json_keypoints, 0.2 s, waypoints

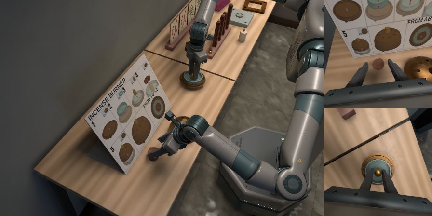R 543 37 853, 0 0 -100, -71 70 0, 32. L 575 540 876, 56 -10 -83, -18 -98 0, 75. Camera 370 1192 1867, 19 -65 -74, -95 -30 3
{"right": {"points": [543.8, 37.5, 972.7, 561.6, 19.2, 852.7, 524.9, 55.6, 852.8]}, "left": {"points": [507.9, 552.3, 975.3, 566.4, 493.8, 876.3, 583.0, 586.9, 876.2]}}

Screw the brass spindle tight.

{"right": {"points": [544.1, 37.3, 971.7, 555.3, 25.7, 851.6, 531.7, 48.4, 851.7]}, "left": {"points": [507.9, 552.3, 974.9, 566.3, 493.8, 875.9, 582.9, 586.9, 875.8]}}
